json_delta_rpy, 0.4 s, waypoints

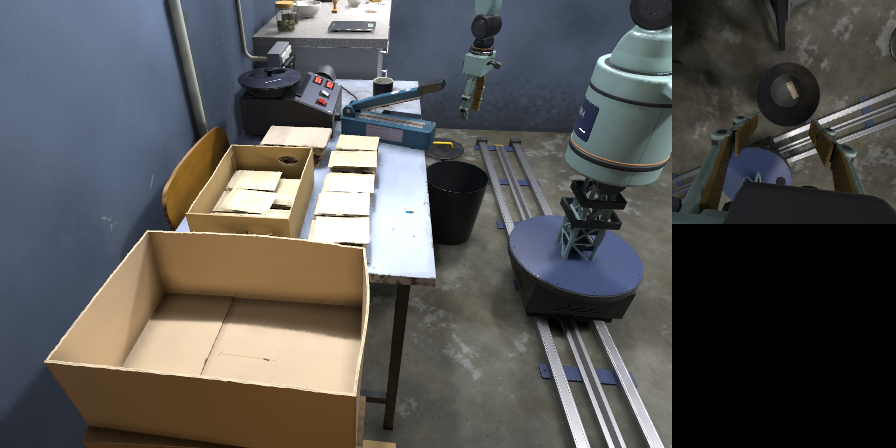R 429 -402 675, 1 -1 -100, -53 -85 0, 104. Base. Camera 777 1414 1409, 11 -79 -61, -99 -12 -2

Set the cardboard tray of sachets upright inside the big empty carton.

{"arm": {"position": {"x": 24.2, "y": 15.9, "z": 144.2}, "rotation": {"roll": 0.7, "pitch": 0.9, "yaw": -19.6}}}
